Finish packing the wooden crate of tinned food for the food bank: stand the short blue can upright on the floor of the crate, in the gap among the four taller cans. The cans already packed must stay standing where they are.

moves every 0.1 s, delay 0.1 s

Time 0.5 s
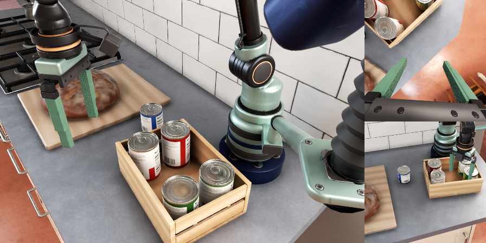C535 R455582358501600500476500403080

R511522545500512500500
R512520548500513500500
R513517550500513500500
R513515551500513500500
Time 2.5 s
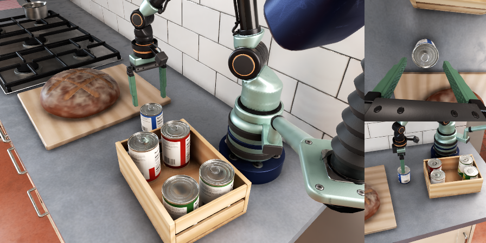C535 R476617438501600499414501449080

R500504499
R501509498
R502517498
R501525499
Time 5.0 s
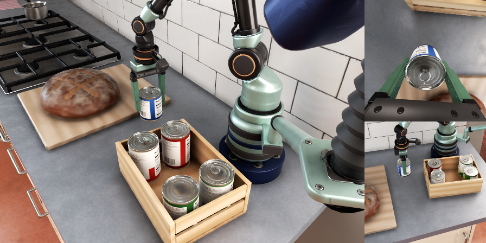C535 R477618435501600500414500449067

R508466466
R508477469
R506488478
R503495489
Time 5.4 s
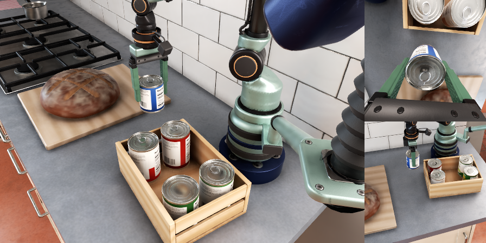C535 R480604423500600500414500449067

hold
hold
hold
R502497492
R505494482500500499500
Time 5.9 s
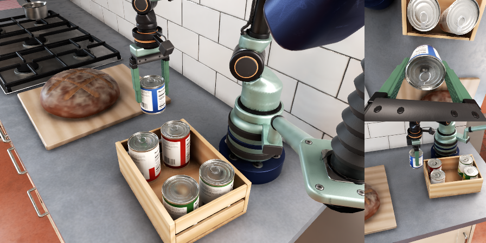C535 R481603420501600500414501449067

R508492469500500498500
R511492460500500498500
R514494454500500498500
R515496453501500498500
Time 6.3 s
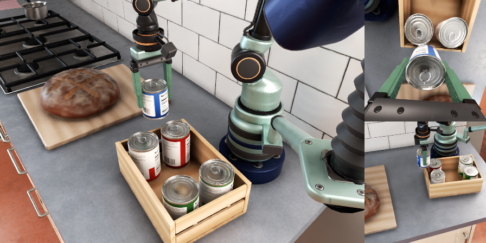C535 R484601408503600500414502449067

R515497453501500498500
R515499455501500498500
R515503456501500498500
R514509458502500498500
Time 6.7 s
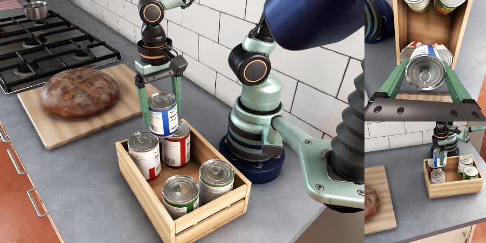C535 R490600389505600501414505449067

R511523468
R506536479
R503544491500500500500
R500545497
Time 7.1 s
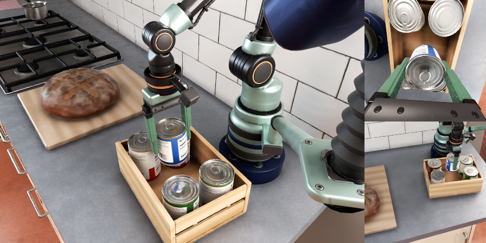C535 R495609375507600504414508449067

R500542501500500500500
R500535501
R500528500
R500521500
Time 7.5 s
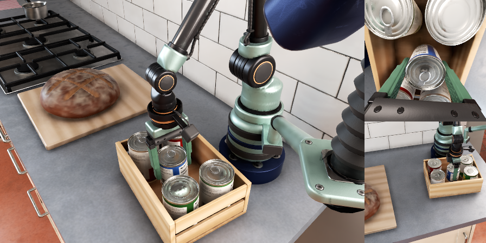C535 R495626374507600504414508449067

R500514500
R500508500
hold
hold
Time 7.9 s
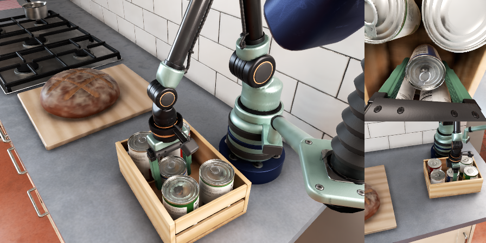C535 R495633374507600504414508449067

R500501500500500500512
hold
hold
hold
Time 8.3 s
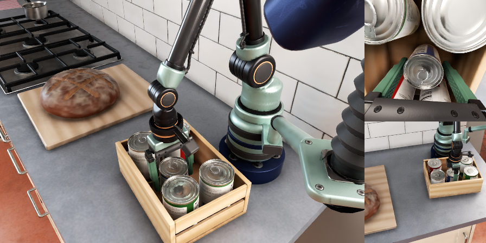C535 R495633374507600503414508449079

R500499501
R500491501
R500480500
R500464500
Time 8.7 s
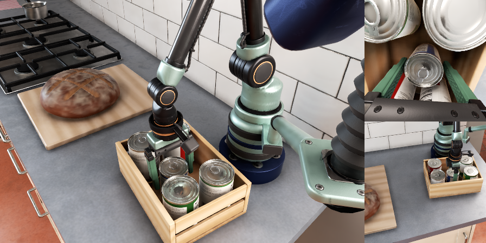C535 R495631374507600504414508449079

R500451500
R500444500
R500445500
R500455500
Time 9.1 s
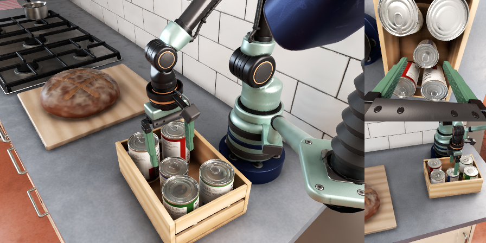C535 R495611374506600503414507449079

R500469500
R500485500
R500495500
hold
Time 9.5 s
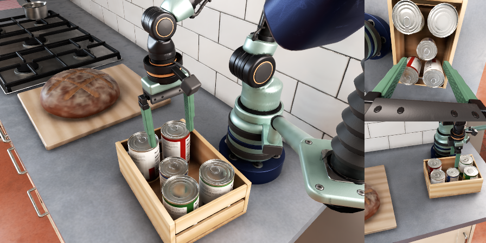C535 R495600374507600503414507449079

hold
hold
hold
hold
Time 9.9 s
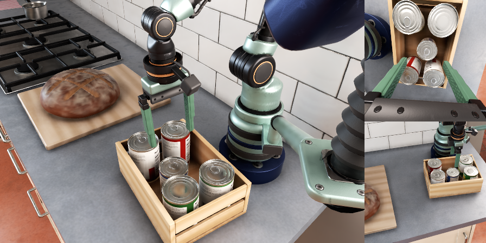C535 R495600374507600504414508449079

hold
hold
hold
hold
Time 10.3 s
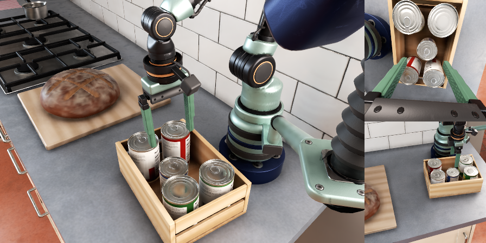C535 R495600374507600504414508449079

done
